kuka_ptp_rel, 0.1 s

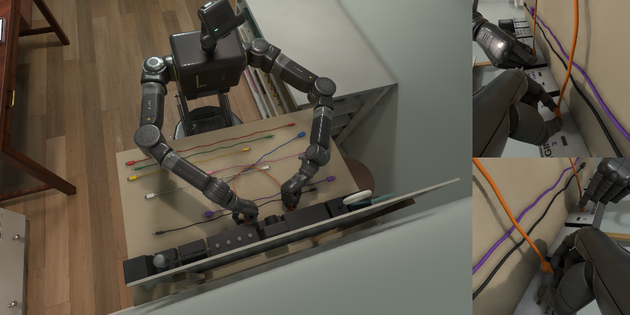R joints 104 17 -86 56 98 -48 -72, 751 -33 30, 61 -6 -79, -4 99 -11, 2, tips 21 34 106, 19 57 108, 6 45 63, -11 44 56, -22 42 51. L joints 100 41 -87 73 117 -34 -99, 738 156 38, 77 -10 -63, 12 99 -1, 1, tips 16 -36 123, 17 -61 125, 6 -45 63, -10 -43 56, -22 -42 51. Torso joints 130. Base. Camera 898 -179 997, -39 18 -90, 30 95 6

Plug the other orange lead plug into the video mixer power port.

R: PTP_REL {A1 -0.04, A2 0.11, A3 0.05, A4 0.05, A5 0.00, A6 -0.02, A7 -0.08}
R: GRIP(0.0)
L: GRIP(0.2)
